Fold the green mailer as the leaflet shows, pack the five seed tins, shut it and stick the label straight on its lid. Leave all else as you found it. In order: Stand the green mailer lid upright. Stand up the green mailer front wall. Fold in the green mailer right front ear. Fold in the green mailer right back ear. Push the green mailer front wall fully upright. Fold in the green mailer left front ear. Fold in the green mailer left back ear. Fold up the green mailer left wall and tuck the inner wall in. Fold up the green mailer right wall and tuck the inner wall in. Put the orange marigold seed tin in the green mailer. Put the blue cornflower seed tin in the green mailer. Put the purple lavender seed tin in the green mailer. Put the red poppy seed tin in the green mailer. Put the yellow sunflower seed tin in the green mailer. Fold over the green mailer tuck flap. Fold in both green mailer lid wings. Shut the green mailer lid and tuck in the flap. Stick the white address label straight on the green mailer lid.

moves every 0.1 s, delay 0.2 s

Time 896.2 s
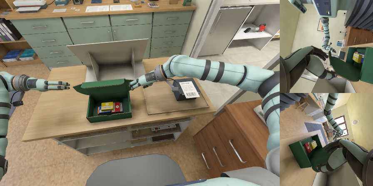C552 R501603341459586529415475454049t512508605i518570605m504571605e601567307 L420598332560569542420547538050t513492604i518430605m504429605e391595259 E492550

R495503513511475503500 L509513509509514516500
R487512515508483502500 L515523514505507509500
R484519513505491500500 L516525514502503504500
R484521509 L514521511e521511512
R490513503 L509511505
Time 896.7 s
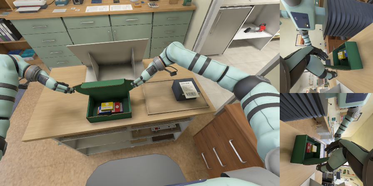C552 R497605348441577523447484417049t512508605i518570605m504571605e587574312 L424606337550577539425516564050t513492604i518430605m504429605e395592269 E492550

R497503499 L505502500
hold
hold
L500499499
hold
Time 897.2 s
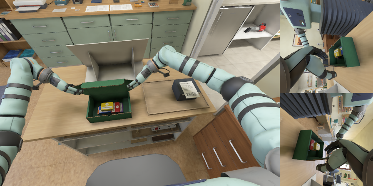C552 R494610350442578523447485417049t512508605i518570605m504571605e584576312 L427610340549578539425515564050t513492604i518430605m504429605e399594270 E492550

R500499500 L500499500
R499499499 L500498500
hold
hold
R501498499
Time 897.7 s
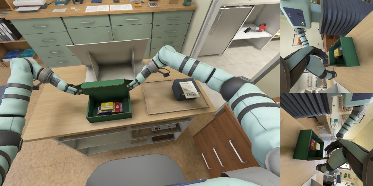C552 R493611350442578523447485417049t512508605i518570605m504571605e584576312 L427611340549578539425516564050t513492604i518430605m504429605e399594270 E492550

hold
Rt501504500i500495500m500495500 L501499499t500494500i500506500m499505500
R501499498
Rt500504500i500495500m500495500 L501499498501500500500m500505500
R501499497t500504500i500495500m500495500 L501498497t500496500i500505500m500505500
R501499497501500501500t500504500i500495500m500495500 L502498497t500496500i500504500m500505500
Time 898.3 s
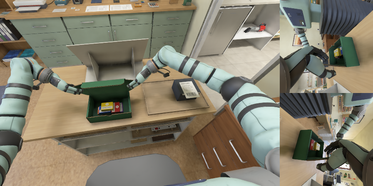C552 R494611350442578523447485417041t513512605i517566605m504566605e584576312 L427611340549578539425515564040t513487604i518435605m503434605e399594270 E492550

Rt500504500i500495500m500495500 L502499497501500500500t500496500i500504500m500505500
R501499498501500500500t500504500i500495500m500495500 Lt500496500i500504500m500505500
R501499497t500504500i500495500m500495500 L501499498t500496500i500504500m500505500
Rt500505500i500495500m500495500 L501499498t500496500i500504500m500505500
R500499497t500505500i500495500m500495500 L501499497501500500500t500496500i500504500m500505500
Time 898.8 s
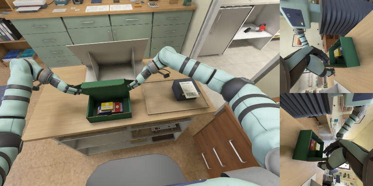C552 R494611349441577525447486417028t513517605i517558605m504558605e585576312 L427611339549577540425514564027t513482605i518441605m503442605e399595269 E492550

R500499497501500500500t500505500i500495500m500495500 Lt500495500i500503500m500505500
R501499497t500506500i500495500m500495500 L502498498t500495500i500504500m500505500
Rt500501500i500495500m500495500 L502498498t500495500m500505500
R501499497i500495500m500495500 L501499497501500500500t500500499i500504501m500503500
R501499497501500500500i500494500m500495500 L501499497t500501500i500504501m500499500
